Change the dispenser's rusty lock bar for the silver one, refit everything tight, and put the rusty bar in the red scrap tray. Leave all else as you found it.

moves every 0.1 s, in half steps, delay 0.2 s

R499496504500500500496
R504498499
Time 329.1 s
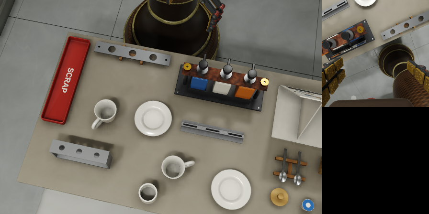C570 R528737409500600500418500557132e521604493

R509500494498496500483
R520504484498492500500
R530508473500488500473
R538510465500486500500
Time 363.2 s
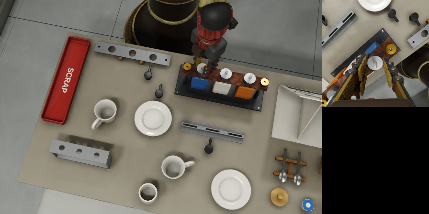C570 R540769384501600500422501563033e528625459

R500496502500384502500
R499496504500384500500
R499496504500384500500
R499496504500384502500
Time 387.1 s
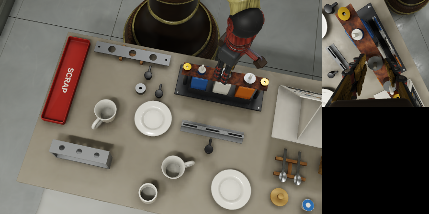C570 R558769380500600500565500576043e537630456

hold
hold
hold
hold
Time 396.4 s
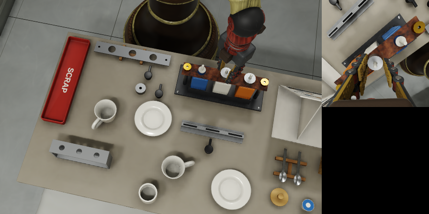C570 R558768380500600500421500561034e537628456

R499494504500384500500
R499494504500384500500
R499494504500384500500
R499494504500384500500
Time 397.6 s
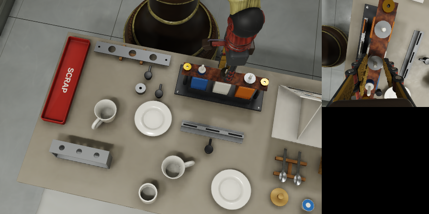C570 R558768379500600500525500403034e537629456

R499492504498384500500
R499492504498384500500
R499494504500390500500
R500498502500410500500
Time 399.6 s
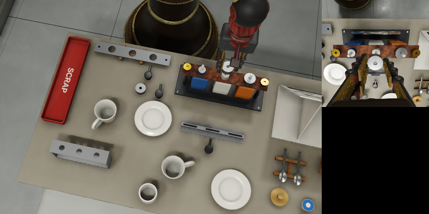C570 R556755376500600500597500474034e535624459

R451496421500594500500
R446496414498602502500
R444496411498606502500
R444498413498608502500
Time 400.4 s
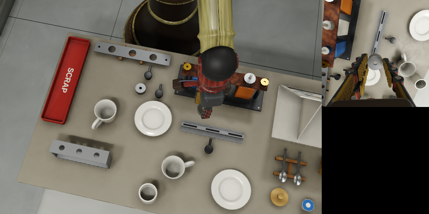C570 R535757341501600501489501401034e526643437

R484572476498608502500
R492586490498606500500
R496598499498606500500
R499604504500606500500
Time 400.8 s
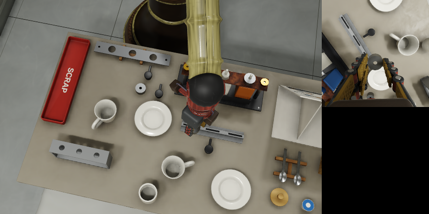C570 R532768334500600500429500429034e525653431

R501598504500598500500
R501586504498586500500
R501568504498566500500
R501552506498544500500
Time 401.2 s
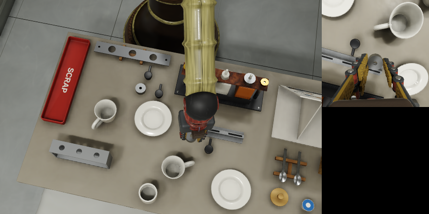C570 R531791334500600501400500501034e525668425

R501534504498522500500
R499520504498508500514
R499508504
hold
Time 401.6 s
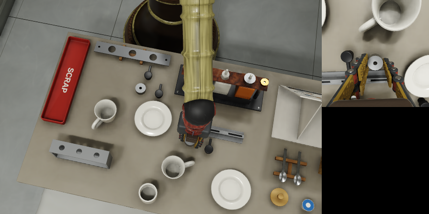C570 R531800334500600500402500522034e525673423

hold
hold
hold
hold
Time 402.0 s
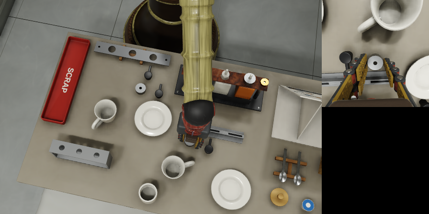C570 R531801334500600500402500522042e525673423

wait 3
R500486502
R500476502
R500456502500510500500
R499438506500522500500
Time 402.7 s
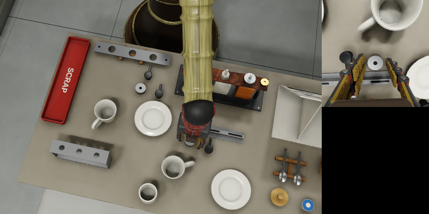C570 R531801334500600500402500522048e525673423

R499412504500542500500
R501396504500562500500
R505382507500578500500
R511382515502586500500
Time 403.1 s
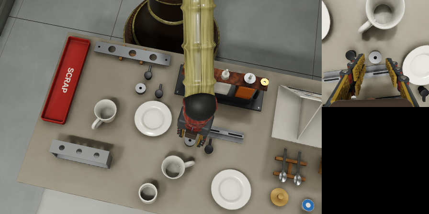C570 R531789334500600500407500537048e525665426

R523394525502588500500
R541418541502588500500
R562444557500590500500
R579466573500590498500
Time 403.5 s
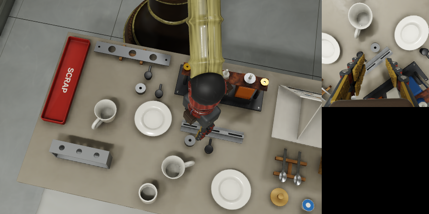C570 R535764337500600499450500587048e527648435

R589484585500588498500
R592492588502588498500
R592496590502586498500
R591496586502582498500
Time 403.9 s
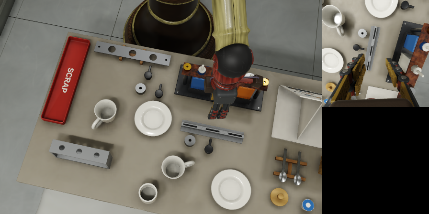C570 R549759350500600499504501600048e533639443

R580496577500574498500
R568496567500564500500
R553496551502550498500
R540500537502536498500
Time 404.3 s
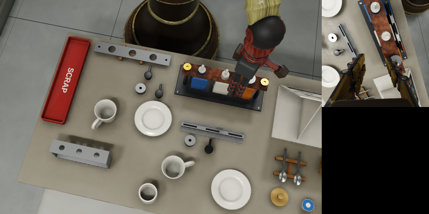C570 R567759367500600499558501581048e541631453

R520512522500526498500
R508524512500520500500
R501534504
R502536502
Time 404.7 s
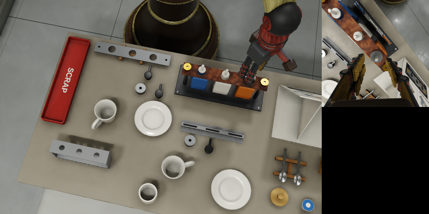C570 R576760375500600500579500561048e545629456

R500530502
R500518502500500498477
R499508504
Re507502487
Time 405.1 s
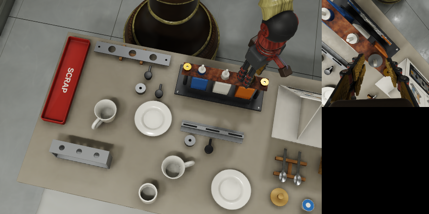C570 R576768375500600500582500557048e547634453

hold
hold
R499498504
hold
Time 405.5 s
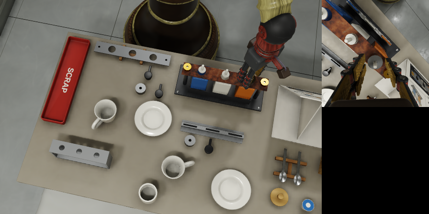C570 R576769375500600500582499557042e547633453

hold
hold
hold
hold
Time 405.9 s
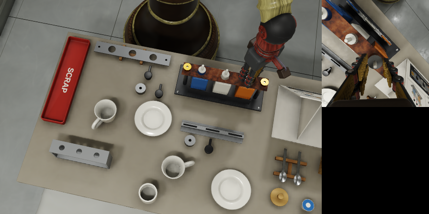C570 R576769376500600500582499557033e547633453

hold
R499498504498468502500
R499498504498434502500
R497498504500404502500
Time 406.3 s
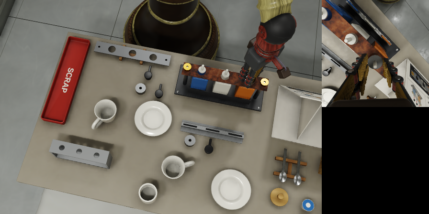C570 R576769376501600500582499557033e547633453

R497496504500386502500
R497496504498378500500
R497496504498376500500
R498496502498376500500
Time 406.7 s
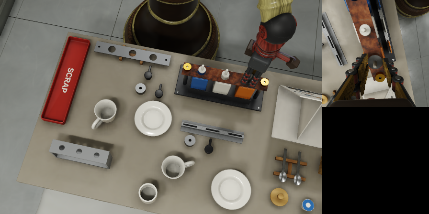C570 R576769376500600500524500597033e547633453

R498496502498376502500
R498496502498376502500
R500496502498376500500
R500496502498378500500
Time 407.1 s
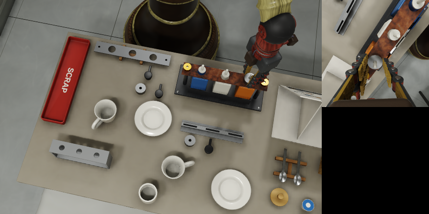C570 R576769376500600500449500586033e547633453

R500496502498378500500
R500496502498376500500
R500496502500376500500
R500496502500378500500
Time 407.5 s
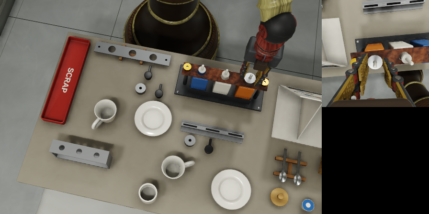C570 R576769376500600500400500504033e547633453

R500496502500378500500
R500496502500376500500
R502496502500376500500
R502496502500376500500
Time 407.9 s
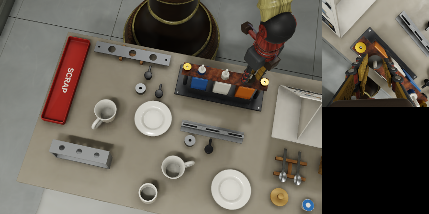C570 R576768376500600500426500433033e547633453

R502496502500376500500
R501496504500378500500
R501496504500378500500
R499496504500376500500
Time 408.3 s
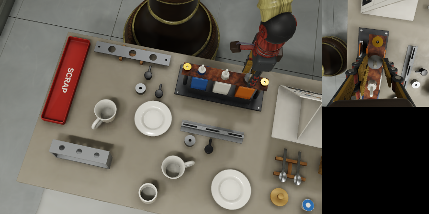C570 R576768375500600500505500400033e547633453

R499496504500376500500
R499496504500376500500
R499496504500382500500
R499496504500404500500
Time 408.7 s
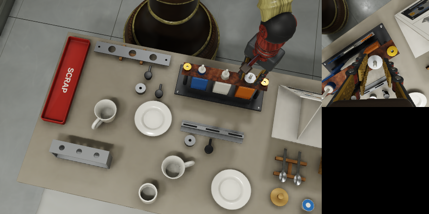C570 R576768375500600500581500441033e547633453

R499496504500432500510
R499498504500464500500
hold
R499498504500498500500
